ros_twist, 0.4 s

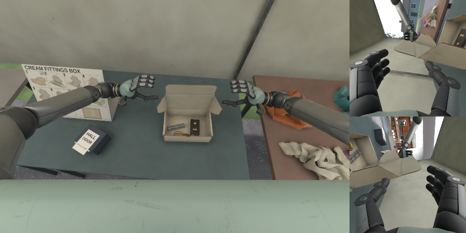R 548 -245 1061, 6 100 8, 4 -8 100, 84, tips 0 -51 145, 23 49 147, 0 50 147, -23 50 147. L 574 98 1062, -6 -100 7, -5 -7 -100, 82, tips 0 51 145, 23 -50 146, 0 -49 147, -23 -49 147. Base. Head 0 60. Camera 122 -1 1613, 50 0 -87, 0 -100 0

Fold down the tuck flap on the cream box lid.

right_twist: {linear: {x: 0.049, y: 0.044, z: -0.019}, angular: {x: -0.32, y: 1.14, z: 0.21}}
right_gripper: {position: 0.088}
right_thumb: {thumb_x: 0.000, thumb_y: -0.005, thumb_z: 0.000}
right_index: {index_x: 0.000, index_y: 0.008, index_z: 0.000}
right_middle: {middle_x: 0.000, middle_y: 0.006, middle_z: 0.000}
right_ring: {ring_x: 0.000, ring_y: 0.004, ring_z: 0.000}
left_twist: {linear: {x: 0.017, y: -0.030, z: -0.021}, angular: {x: 0.43, y: 1.13, z: -0.08}}
left_gripper: {position: 0.087}
left_thumb: {thumb_x: 0.000, thumb_y: 0.003, thumb_z: 0.000}
left_index: {index_x: 0.000, index_y: -0.005, index_z: 0.000}
left_middle: {middle_x: 0.000, middle_y: -0.004, middle_z: 0.000}
left_ring: {ring_x: 0.000, ring_y: -0.005, ring_z: 0.000}
cmd_vel: {linear: {x: 0.000, y: 0.000}, angular: {z: 0.000}}
head: {pan: 0.00, tilt: 0.00}
